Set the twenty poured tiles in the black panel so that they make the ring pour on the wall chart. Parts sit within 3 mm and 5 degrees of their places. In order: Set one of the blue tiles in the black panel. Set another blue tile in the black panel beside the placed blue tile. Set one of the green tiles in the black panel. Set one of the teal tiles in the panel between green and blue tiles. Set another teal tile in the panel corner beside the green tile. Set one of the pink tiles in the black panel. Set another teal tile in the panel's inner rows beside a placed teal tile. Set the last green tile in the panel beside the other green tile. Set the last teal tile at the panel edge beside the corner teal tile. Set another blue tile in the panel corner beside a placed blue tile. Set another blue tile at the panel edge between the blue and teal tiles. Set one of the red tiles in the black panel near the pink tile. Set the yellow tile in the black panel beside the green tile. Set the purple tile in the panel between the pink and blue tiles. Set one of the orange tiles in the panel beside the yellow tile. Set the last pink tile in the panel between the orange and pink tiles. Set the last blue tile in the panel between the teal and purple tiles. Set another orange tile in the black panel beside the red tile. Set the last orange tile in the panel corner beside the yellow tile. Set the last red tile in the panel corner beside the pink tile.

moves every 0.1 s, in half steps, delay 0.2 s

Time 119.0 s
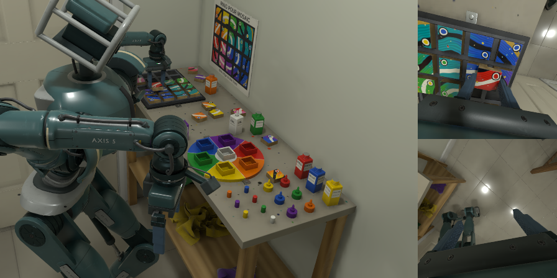C532 R488660416499600500483500401110e412606416 L454719701500600500409500458047e398653654

B489525501
B487529502
B486532502
B485535502
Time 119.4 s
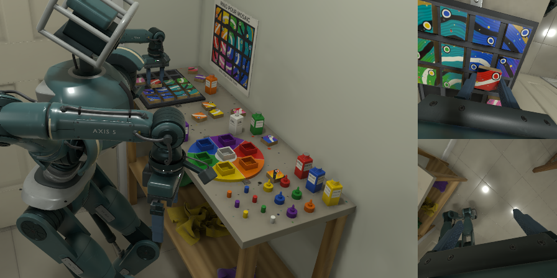C532 R486660427499600500484500401110e410606427 L451719711500600500410500457047e394653664

B485536502
B485536503
B485534503
B486532502
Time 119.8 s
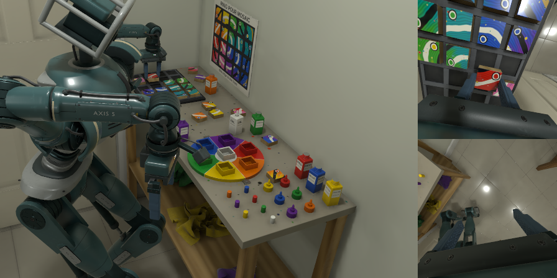C532 R483660443499600500484500401110e407606443 L446719727500600500410500457047e390653681

B488529501
B489526502
B491521502
B493516501
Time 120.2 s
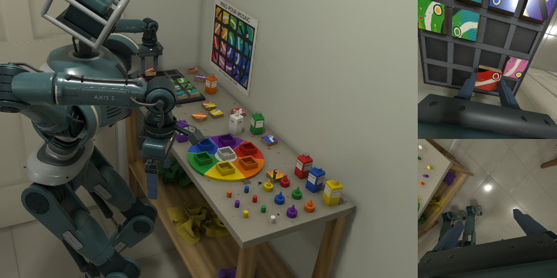C532 R480660458500600500485500401110e404606457 L441719742500600500410500456047e385653694

B496510500
hold
hold
hold
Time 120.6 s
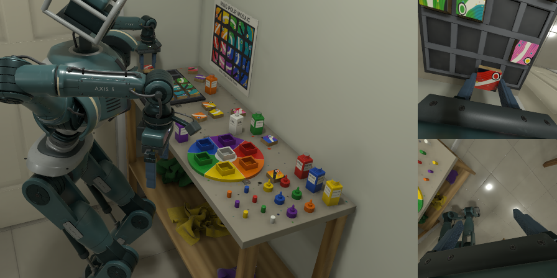C532 R478660465500600500485499401110e403606462 L439719749500600499410500456047e384653699

hold
hold
hold
hold
